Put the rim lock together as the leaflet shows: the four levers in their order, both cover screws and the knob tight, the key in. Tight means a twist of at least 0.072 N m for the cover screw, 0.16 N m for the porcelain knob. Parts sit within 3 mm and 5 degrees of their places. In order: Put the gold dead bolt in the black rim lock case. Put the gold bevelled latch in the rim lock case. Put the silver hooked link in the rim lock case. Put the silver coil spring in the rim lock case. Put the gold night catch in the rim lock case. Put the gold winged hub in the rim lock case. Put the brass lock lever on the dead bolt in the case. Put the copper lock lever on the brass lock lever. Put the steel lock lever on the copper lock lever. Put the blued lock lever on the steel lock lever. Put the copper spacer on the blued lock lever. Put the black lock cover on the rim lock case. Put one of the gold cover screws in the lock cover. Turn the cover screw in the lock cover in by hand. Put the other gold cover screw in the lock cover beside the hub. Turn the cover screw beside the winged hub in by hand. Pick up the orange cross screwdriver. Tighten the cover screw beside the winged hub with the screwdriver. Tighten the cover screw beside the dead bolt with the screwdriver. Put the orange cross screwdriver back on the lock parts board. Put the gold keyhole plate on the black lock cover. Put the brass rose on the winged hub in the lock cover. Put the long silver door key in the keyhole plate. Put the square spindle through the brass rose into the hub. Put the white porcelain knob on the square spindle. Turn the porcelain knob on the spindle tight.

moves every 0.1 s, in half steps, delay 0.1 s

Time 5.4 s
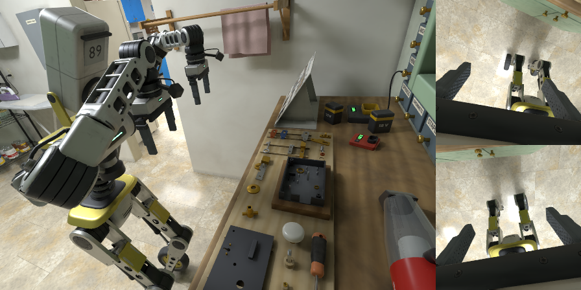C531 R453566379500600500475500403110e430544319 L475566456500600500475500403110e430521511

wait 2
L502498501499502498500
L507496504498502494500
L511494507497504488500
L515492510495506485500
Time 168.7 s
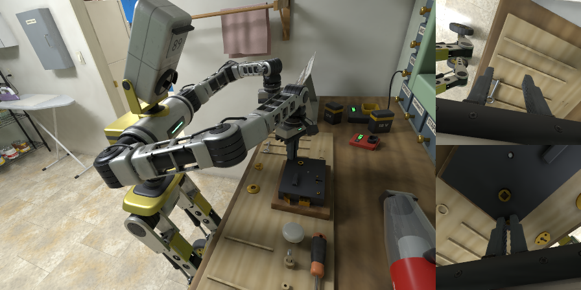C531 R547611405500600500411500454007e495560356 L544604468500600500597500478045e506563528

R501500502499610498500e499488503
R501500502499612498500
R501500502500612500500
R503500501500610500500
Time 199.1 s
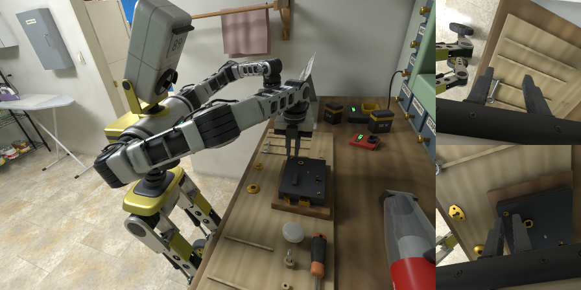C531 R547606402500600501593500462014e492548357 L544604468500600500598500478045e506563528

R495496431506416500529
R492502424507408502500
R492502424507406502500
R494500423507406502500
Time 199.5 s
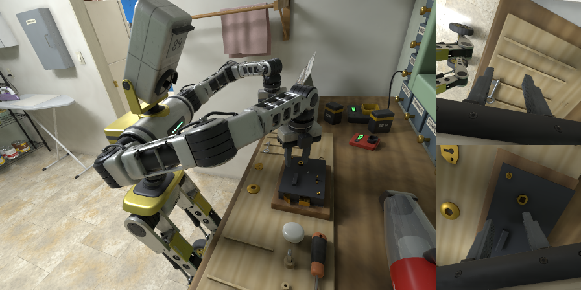C531 R546605387498600506597500524043e489550343 L544604468500600500597500478045e506563528

R491500422506406504500
R491500422507406506500
R493500421505404507500
R492500419502404506500
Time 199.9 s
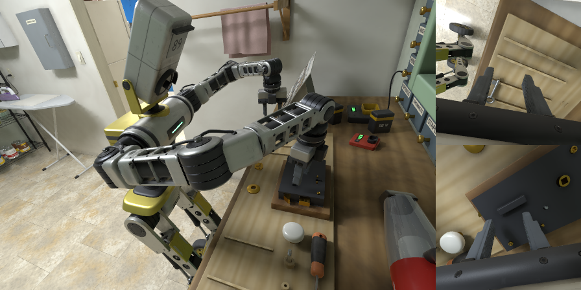C531 R544605370490599507557500582043e486554333 L544604468500600500597500478045e506563528

R492500419502406506500
R492500419501406508500
R494500419499406509500
R493500417497406508500
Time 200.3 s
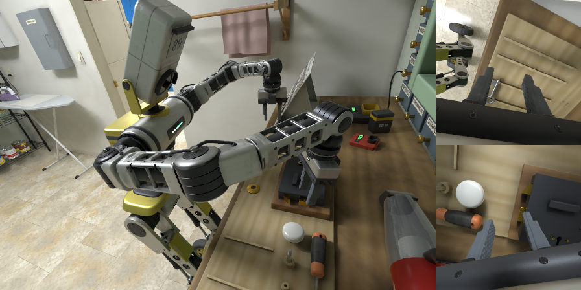C531 R542605352483599499490500599043e484557328 L544604467500600500598500478045e506563528

R493502417496404506500
R496506418496404506500e479492474
R498516419496410506500
R500534434495426504500
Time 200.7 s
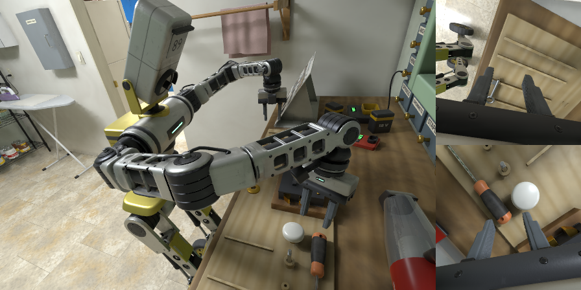C531 R541606334485597483427500569043e481556324 L544604468500600500597500478045e506563528

R499552453496444501500
R499548475498468501500
R501534491498488501500
R502516499
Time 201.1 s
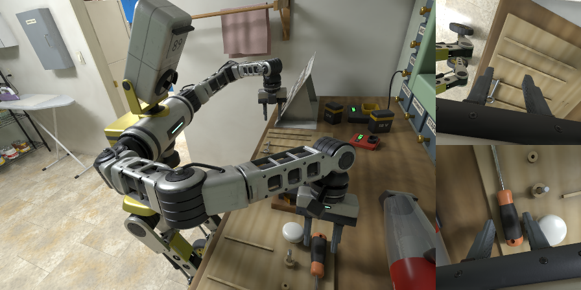C531 R540616325490597477408500539043e477560318 L544604467500600500597500478045e506564528

hold
hold
R498506501
R500516500
R499528498
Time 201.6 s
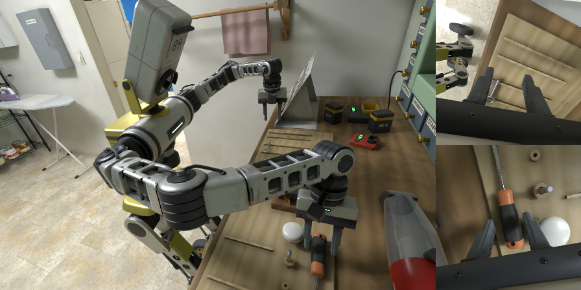C531 R540617325490597476408500539043e477561317 L544604468500600500597500478045e506563528

R499534498
R499530498
R500520500
R500510500
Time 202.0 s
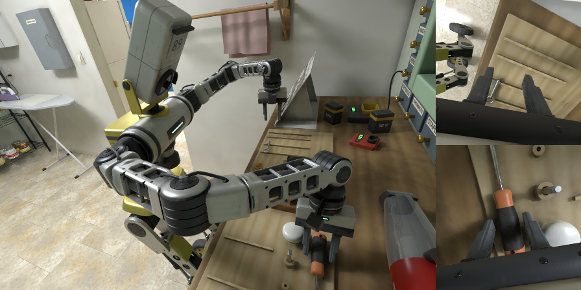C531 R540624325490597476408500539043e477564317 L544604468500600500597500478045e506564528

hold
hold
R500500500500500500460
R500500500500500500460
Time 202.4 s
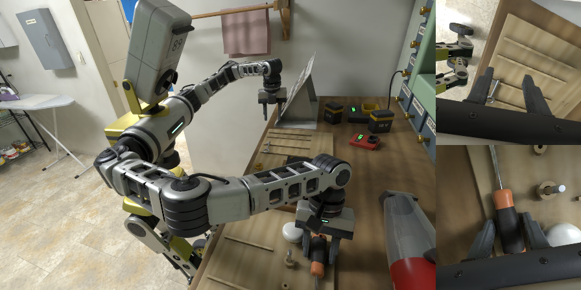C531 R540625325490597476408500539043e477564317 L544604468500600500597500478045e506564528

R500500500500500500467
hold
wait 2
R500480500
R500454504502502499500
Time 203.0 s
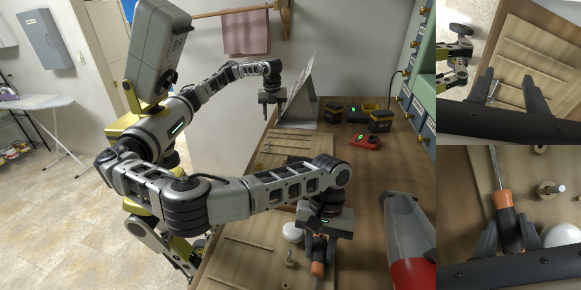C531 R540625325490597476408500539032e477564317 L544604468500600500597500478045e506564528

R501424525511508496500
R503404551522516489500
R505396590539528478500
R509394621552538469500
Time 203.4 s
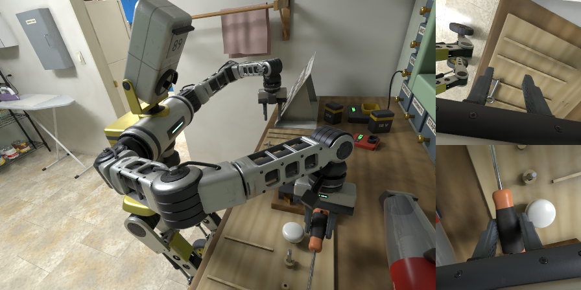C531 R541607333495599489412501547032e476558317 L544604468500600500598500478045e506563528

R512390635556542461500
R513390639555542455500e467476476
R515396638551542450500
R517408631548544447500
